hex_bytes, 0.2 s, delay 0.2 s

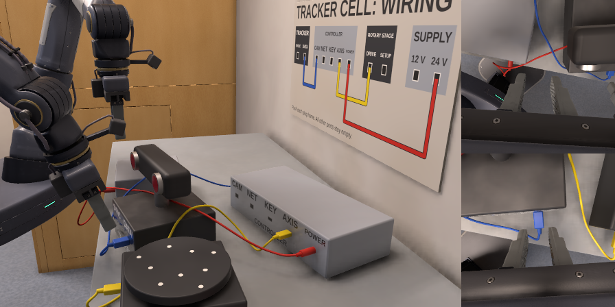R -219 321 628, 29 94 16, 48 -1 -87, 27. L -240 214 829, 1 100 0, 36 0 -93, 33. Base. Camera 415, 0 30 95, 100 0 0

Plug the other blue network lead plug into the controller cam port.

6B17046D08097007FFC17AC388C88C7EC80678AB37800800800
